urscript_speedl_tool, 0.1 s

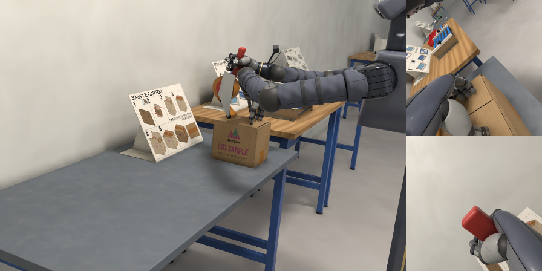R 114 231 2026, -87 -5 -50, -48 -21 85, 0, tips 14 48 119, 20 36 75, 5 35 76, -9 30 73, -25 51 94. L 255 475 2005, 0 100 0, -50 0 -86, 69, tips 15 -5 124, 21 -89 125, 4 -89 125, -13 -90 122, -28 -91 108. Base. Camera 1446, 2 27 96, 100 -7 0

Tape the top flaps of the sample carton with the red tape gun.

speedl(in_tool([0.020, -0.077, -0.041, -0.05, 0.07, -0.06]), a=5) # right
rq_move(255) # right
set_thumb([0.000, 0.000, 0.000]) # right
set_index([0.000, 0.000, 0.000]) # right
set_middle([0.000, 0.000, 0.000]) # right
set_ring([0.000, 0.000, 0.000]) # right
set_little([0.000, 0.000, 0.000]) # right
speedl(in_tool([-0.003, 0.015, -0.048, 0.00, 0.00, 0.00]), a=5) # left
rq_move(68) # left
set_thumb([0.000, 0.000, 0.000]) # left
set_index([0.000, 0.000, 0.000]) # left
set_middle([0.000, 0.000, 0.000]) # left
set_ring([0.000, 0.000, 0.000]) # left
set_little([0.000, 0.000, 0.000]) # left
set_base([0.000, 0.000, 0.00])
